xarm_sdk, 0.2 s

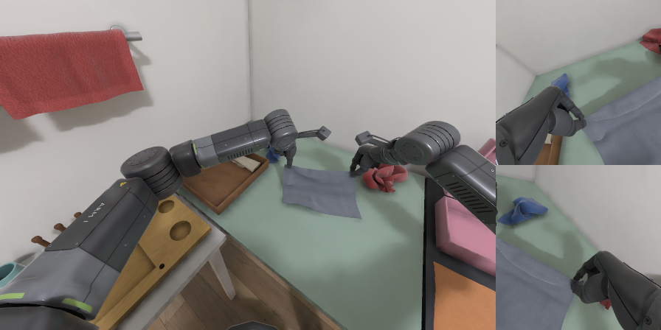R 620 -236 868, 0 14 -99, 100 -5 0, 0, tips 17 40 123, 18 54 124, 7 45 63, -11 43 56, -22 42 51. L 636 -27 869, -1 -14 -99, -100 4 0, 0, tips 15 -37 125, 17 -51 125, 6 -45 63, -10 -43 56, -22 -42 51. Base. Head 12 32. Camera 172 17 1262, 73 17 -66, 20 -98 -4
right.set_servo_cartesian([620.4, -235.6, 868.3, -179.7, -8.0, 87.3])
right.set_gripper_position(0)
right.move_thumb(16.8, 40.3, 123.1)
right.move_index(18.1, 54.5, 124.2)
right.move_middle(6.9, 44.9, 63.1)
right.move_ring(-10.5, 42.6, 55.8)
right.move_little(-22.1, 41.7, 51.1)
left.set_servo_cartesian([636.2, -27.2, 869.4, -180.0, -7.9, -92.3])
left.set_gripper_position(0)
left.move_thumb(15.5, -37.4, 125.3)
left.move_index(16.7, -50.7, 125.4)
left.move_middle(6.4, -44.8, 63.0)
left.move_ring(-10.2, -43.2, 55.9)
left.move_little(-22.0, -42.1, 50.9)
base.move(0.0, 0.0, 0.0)
head.move(11.6, 31.5)

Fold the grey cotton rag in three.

right.set_servo_cartesian([634.2, -235.9, 867.2, -179.8, -8.0, 87.3])
right.move_thumb(17.0, 56.7, 116.2)
right.move_index(19.5, 38.8, 117.2)
right.move_middle(6.9, 45.0, 63.1)
right.move_ring(-10.8, 42.9, 55.4)
right.move_little(-21.4, 41.0, 51.3)
left.set_servo_cartesian([650.6, -27.7, 868.0, -179.9, -7.9, -92.3])
left.move_thumb(17.4, -62.5, 115.4)
left.move_index(21.6, -27.4, 114.6)
left.move_middle(6.4, -44.6, 63.1)
left.move_ring(-10.3, -43.5, 55.7)
left.move_little(-21.6, -42.2, 51.0)
base.move(0.1, 0.1, 0.0)
